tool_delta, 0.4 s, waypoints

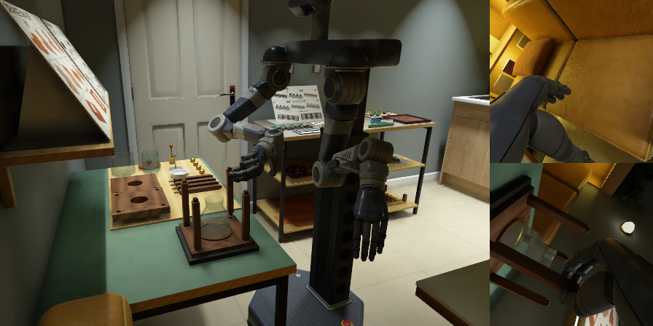R -37 370 998, -91 23 -35, 36 1 -93, 13, tips 16 32 124, 24 60 125, 5 59 125, -10 43 56, -22 42 51. L 291 461 761, 0 100 0, 32 0 95, 96, tips 15 12 123, 21 -106 124, 4 -106 125, -13 -107 122, -28 -104 102. Base. Camera 547, 0 32 95, 100 0 0

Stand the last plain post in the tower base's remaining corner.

R514499504497500496487t501520494i498491497m500490496r501499500l500500500 L501500500499500501500 B500500500
